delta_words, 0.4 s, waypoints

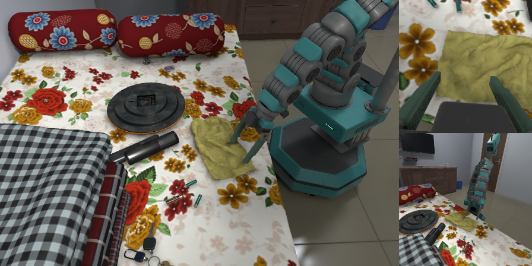R 120 710 649, -43 89 -15, -37 -2 93, 80. Camera 771, -1 70 71, 100 1 0

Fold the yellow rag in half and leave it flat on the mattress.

R right 4 down 1 near 10 tipnear 1 cw 4 tipleft 1
